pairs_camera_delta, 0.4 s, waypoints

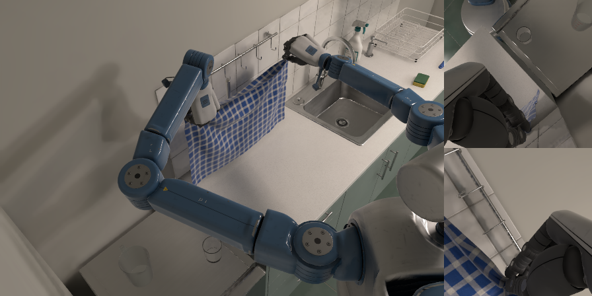R 290 -413 1714, -33 -11 94, -69 -66 -31, 0, tips 20 53 178, 30 70 178, 6 69 178, -18 70 173, -39 73 155. L -128 -119 1445, -38 12 92, -47 -88 -8, 0, tips 14 -58 175, 28 -68 177, 5 -74 180, -18 -70 173, -39 -73 155. Camera 1425, -6 -70 -72

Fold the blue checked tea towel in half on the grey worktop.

R: position x=+0 y=+0 z=+0 thumb thumb_x=+3 thumb_y=+21 thumb_z=-7 index index_x=-1 index_y=-7 index_z=-3 middle middle_x=+1 middle_y=-3 middle_z=-2 ring ring_x=+0 ring_y=+0 ring_z=+0 little little_x=+0 little_y=+1 little_z=+0 | L: position x=+0 y=+0 z=+0 rotation rx=+0.0 ry=+0.0 rz=+0.1 thumb thumb_x=+12 thumb_y=-38 thumb_z=-17 index index_x=+0 index_y=+19 index_z=-8 middle middle_x=+2 middle_y=+15 middle_z=-7 ring ring_x=+0 ring_y=-1 ring_z=+0 little little_x=+0 little_y=+0 little_z=+0
